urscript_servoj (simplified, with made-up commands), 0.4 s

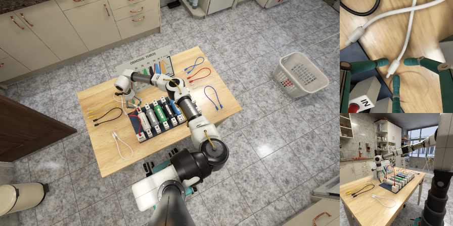R joints 76 10 -97 50 -95 78 -82, 612 0 13, -7 -4 -100, 55 -83 0, 35, tips 0 -24 199, 20 13 199, -21 12 200. Torso joints 383. Base. Camera 47 -29 1122, 32 -16 -93, -44 -90 0
servoj([1.3300, 0.1746, -1.6843, 0.8719, -1.6632, 1.3628, -1.4306])
rq_move(203)
set_thumb([0.000, -0.024, 0.199])
set_index([0.020, 0.013, 0.199])
set_middle([-0.021, 0.012, 0.200])
set_torso([0.383])
set_base([0.000, 0.000, 0.0000])

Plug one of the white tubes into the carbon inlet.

servoj([1.3286, 0.1737, -1.6844, 0.8695, -1.6629, 1.3624, -1.4322])
rq_move(223)
set_thumb([0.000, -0.016, 0.199])
set_index([0.015, 0.009, 0.199])
set_middle([-0.014, 0.008, 0.199])
set_base([0.000, 0.000, -0.0004])
